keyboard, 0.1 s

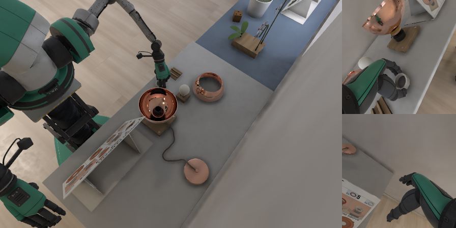R -319 724 67, 1 100 0, 78 -1 -63, 96, tips 15 -12 123, 21 106 124, 4 106 125, -13 107 122, -28 104 102. L 3 1076 746, 0 100 0, -36 0 93, 45, tips 15 -16 124, 24 -76 125, 6 -77 125, -10 -40 58, -21 -40 53. Base. Camera 1100, 6 89 45, 100 -6 0

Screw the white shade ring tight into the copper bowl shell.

L> r11 x15
